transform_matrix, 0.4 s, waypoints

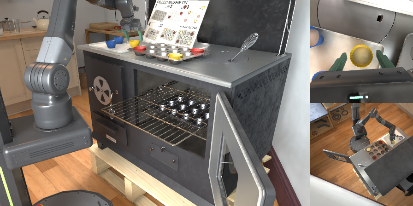R 618 402 1057, 35 25 -90, 58 -81 0, 82. Base. Camera -34 -954 1294, 46 79 -40, 86 -51 0
matrix: 0.734 0.583 0.348 0.618 0.526 -0.813 0.252 0.402 0.430 -0.002 -0.903 1.057; gripper: 0.082
base: 0.000 0.000 0.000

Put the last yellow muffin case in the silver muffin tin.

matrix: 0.734 0.583 0.348 0.619 0.525 -0.813 0.252 0.401 0.430 -0.002 -0.903 1.048
